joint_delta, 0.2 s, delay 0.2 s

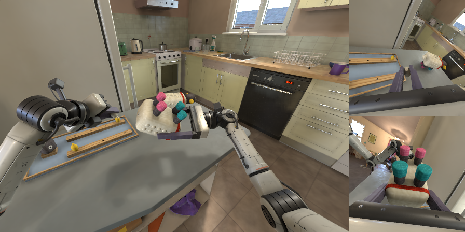R joints 40 15 -9 73 -75 81 -84, 569 -45 161, 9 100 0, 96 -9 26, 102. L joints 49 24 -29 106 -151 77 61, 660 136 175, 82 -26 -50, 7 -83 55, 20. Torso joints 373. Base. Camera 158 -17 453, 83 -16 -54, -19 -98 0

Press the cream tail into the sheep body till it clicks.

R500500500502500499502490 L542454473606459653749480 T499 B500500500
